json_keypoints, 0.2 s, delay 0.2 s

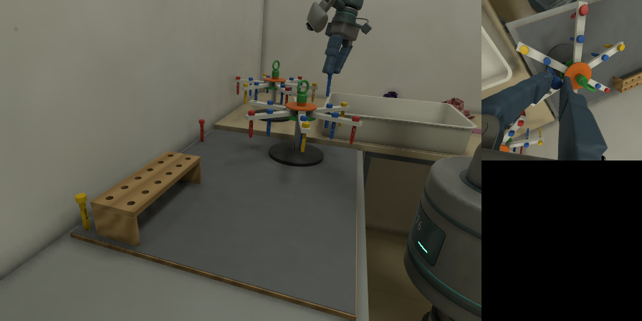R 390 -364 282, 18 20 -96, 65 71 27, 17. Base. Camera 485 648 409, 15 -90 -41, -98 -18 3
{"arm": {"points": [367.7, -388.8, 397.1, 377.5, -377.6, 276.6, 401.8, -351.3, 286.8]}, "base": [0.0, 0.0, 0.000]}

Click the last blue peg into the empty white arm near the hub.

{"arm": {"points": [460.6, -440.8, 390.3, 465.7, -417.7, 271.8, 471.9, -391.5, 280.5]}}
